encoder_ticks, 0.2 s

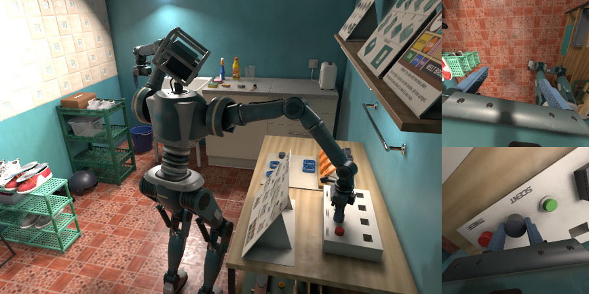R joints -10 109 -93 66 18 45 173, 18 -750 85, 0 0 -100, 99 -11 0, 40. L joints 147 -10 110 101 35 79 106, 314 475 412, 0 0 -100, 0 -100 0, 110. Torso joints 392. Base. Camera -1070 -838 870, 79 45 -43, 49 -87 -3
1933,3293,996,2795,2252,2564,4016,40,3725,1929,3296,3199,2444,2941,3251,110,392,0,0,2048

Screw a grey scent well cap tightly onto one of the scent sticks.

1933,3292,997,2792,2250,2566,4014,30,3725,1929,3296,3199,2444,2941,3251,110,392,0,0,2048
